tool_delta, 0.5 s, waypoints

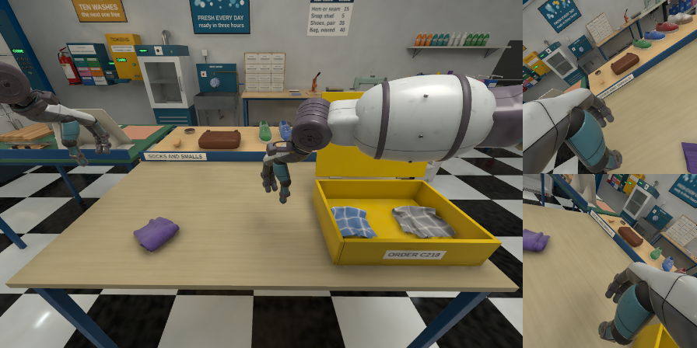R 47 359 483, 3 100 -8, -42 9 90, 50, tips 21 23 153, 33 93 155, 9 93 155. L -522 267 554, 0 100 -1, 0 -1 -100, 60, tips 21 -18 153, 34 -98 154, 9 -98 154. Base. Head 0 32. Camera 520, 0 52 85, 100 0 0

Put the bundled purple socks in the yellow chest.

R683560494495498477501t501500500i500500500m500499500 L500500500500500500501t500500500i500500500m500500500 B500500500 E500500
